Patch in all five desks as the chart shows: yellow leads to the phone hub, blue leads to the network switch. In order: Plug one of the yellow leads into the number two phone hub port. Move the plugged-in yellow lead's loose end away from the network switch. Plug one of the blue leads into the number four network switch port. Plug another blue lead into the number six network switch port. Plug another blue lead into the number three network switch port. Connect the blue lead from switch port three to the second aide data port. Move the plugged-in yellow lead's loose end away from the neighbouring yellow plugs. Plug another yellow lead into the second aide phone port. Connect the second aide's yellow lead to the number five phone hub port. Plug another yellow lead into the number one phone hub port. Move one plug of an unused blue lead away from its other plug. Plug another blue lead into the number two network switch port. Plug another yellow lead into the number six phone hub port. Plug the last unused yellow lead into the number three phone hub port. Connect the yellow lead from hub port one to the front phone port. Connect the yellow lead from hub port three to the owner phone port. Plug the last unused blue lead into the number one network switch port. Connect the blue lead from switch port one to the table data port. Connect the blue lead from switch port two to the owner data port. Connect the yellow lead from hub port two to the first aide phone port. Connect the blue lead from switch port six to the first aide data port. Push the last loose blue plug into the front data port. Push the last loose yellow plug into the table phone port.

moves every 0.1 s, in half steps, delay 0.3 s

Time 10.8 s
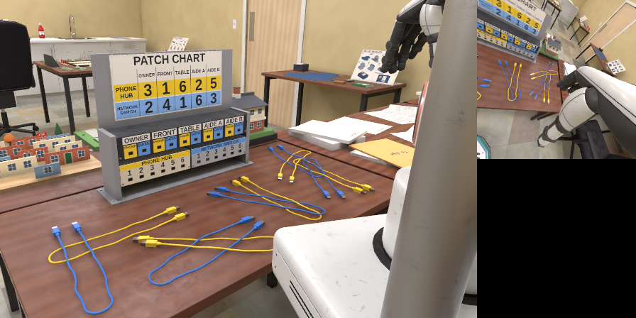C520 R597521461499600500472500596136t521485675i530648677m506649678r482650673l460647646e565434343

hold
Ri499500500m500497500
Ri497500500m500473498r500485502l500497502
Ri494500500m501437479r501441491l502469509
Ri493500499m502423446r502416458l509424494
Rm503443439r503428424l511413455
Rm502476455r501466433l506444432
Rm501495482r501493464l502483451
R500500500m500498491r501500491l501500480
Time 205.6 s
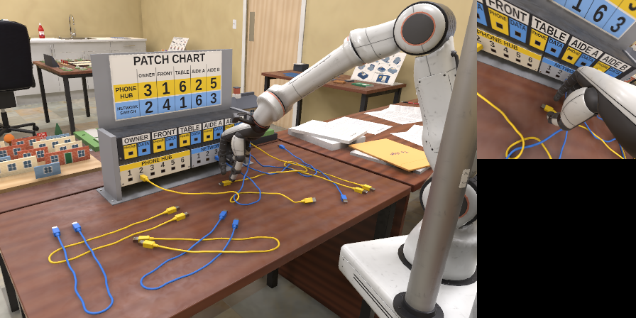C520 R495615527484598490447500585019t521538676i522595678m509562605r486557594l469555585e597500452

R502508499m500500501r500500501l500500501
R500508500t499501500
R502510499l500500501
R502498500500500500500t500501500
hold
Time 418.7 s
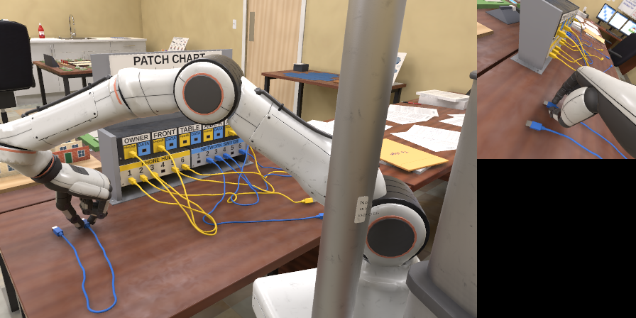C520 R409615452487598515576500564000t522551674i527580676m509563590r486561580l469559573e492523399

Ri501490496m500500501
Rt503515496i502487496r500500501l501499501
hold
R506488500
R513472497
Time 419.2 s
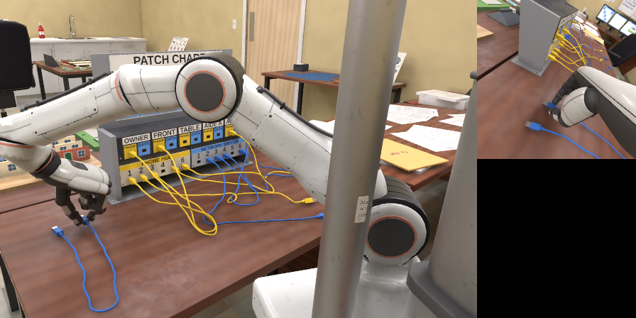C520 R409614451487598515577500564001t522550675i523580676m510564588r485561578l468560571e492523399

R533460492
R557456487t502515495i503485494
R580452483t502519494i503481493m500500501
R597450481500502498500t503523492i504477491
R610454490t503527490i504474489
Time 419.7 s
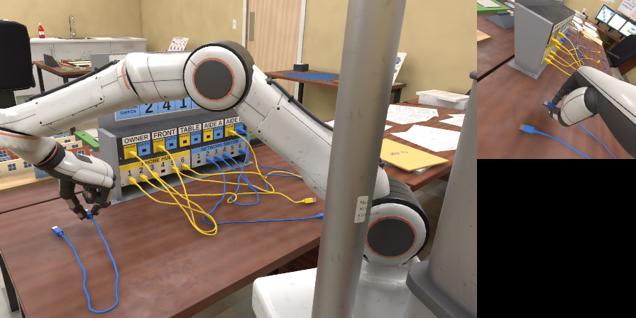C520 R418606450487598515576500565000t523551676i523581677m510564588r486561579l469559572e499514398

R614460506t504531488i506470487
R613468526t504534485i506467484
R609476543t504535485
R605486559
R601490568t504534485i505466483
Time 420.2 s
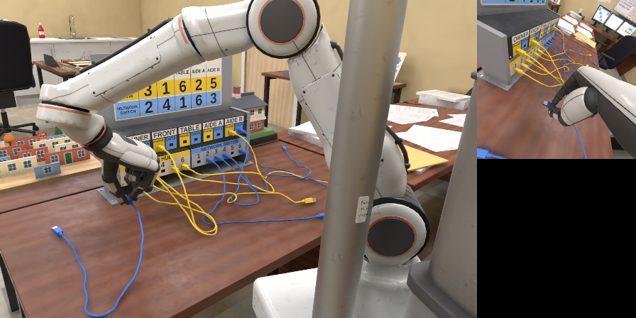C520 R444596450486598516576500564000t523552676i523580677m510564589r486561579l469559572e524495395

R598492572500502498500
R596492571
R594494577
R586496583
R575498595
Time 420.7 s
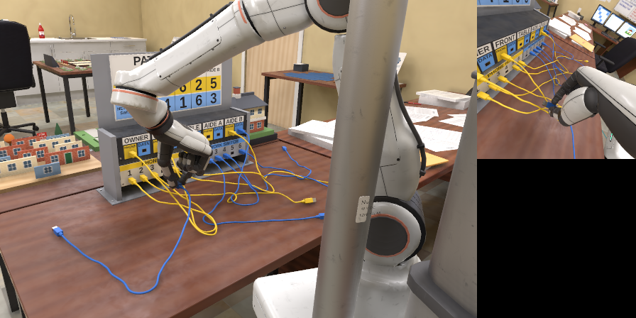C520 R471593468486598515577501564000t522552675i525580677m510564589r486561579l469559572e543488395

R565500605
R549506611
R531510615502502499500
R516514603
R505520581
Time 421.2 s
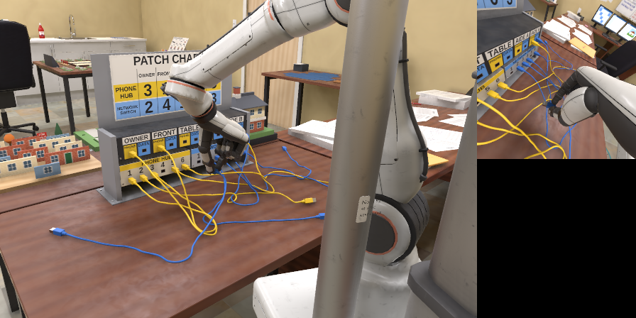C520 R490594494487598514577501564000t522552675i525580677m510564589r486561579l469559572e547488400

R495522552t506534485
R490520531
R492512515
hold
hold
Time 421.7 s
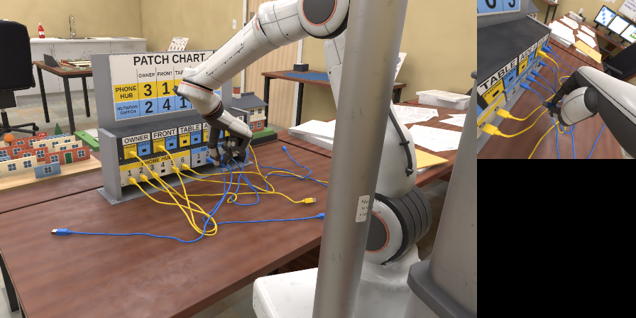C520 R491599513488598514577500564000t523552675i525580677m510564589r486561579l469559572e540492412

hold
R489506512502502500500
R475512527503506503500t505530488i504471487
R466518539505508503500t505526490i503474489
R463518542507510506500t505524491i504476490
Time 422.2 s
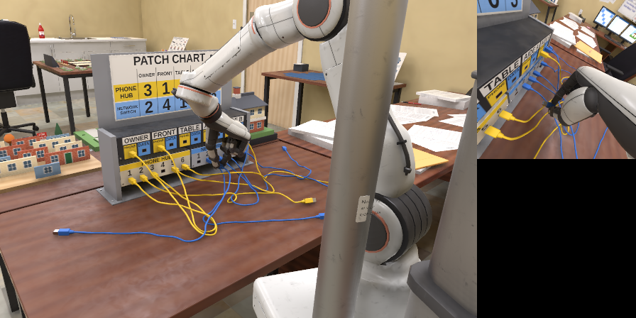C520 R488601516488598516578499563000t523552675i524580677m510564589r486561579l469559572e538493413

R466514537t504523491i504478491
R474506531503504503500t503522492i503479492
R484500523t502521493i502480492
R490498514t499515495
Rt499514495
